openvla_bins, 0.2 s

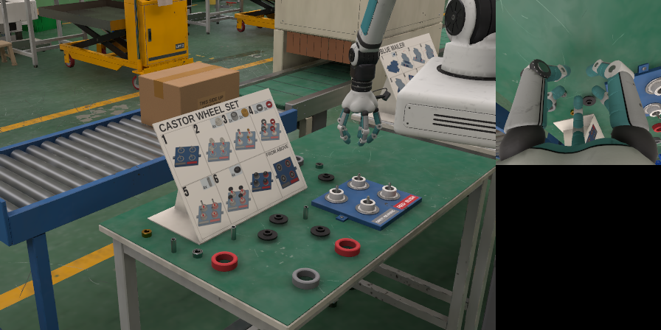R 328 -82 1797, -1 92 39, -44 34 -83, 50, tips 0 -33 147, 32 -10 147, 20 27 146, -20 27 146, -32 -10 146. Base. Camera 722, 1 -92 -39

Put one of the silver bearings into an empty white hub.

128 128 128 128 128 128 81 128 128 128 128 128 128 128 128 128 128 128 128 128 128 128 134 113 128
